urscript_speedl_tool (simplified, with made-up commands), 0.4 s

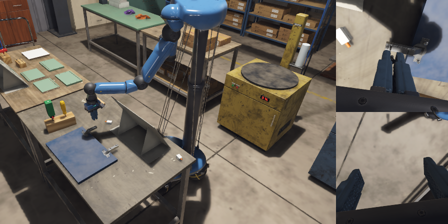R -9 1050 2309, 0 100 0, -7 0 -100, 94. L -443 1037 1342, -1 100 1, -69 0 -72, 8. Base. Camera 1166, 3 59 81, 100 -4 0

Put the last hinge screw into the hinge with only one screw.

right: speedl(in_tool([0.000, 0.000, 0.000, 0.00, 0.00, 0.00]), a=5)
right: rq_move(0)
left: speedl(in_tool([0.238, 0.126, 0.022, 0.00, 0.00, -0.04]), a=5)
left: rq_move(255)
set_base([0.000, 0.000, 0.000])
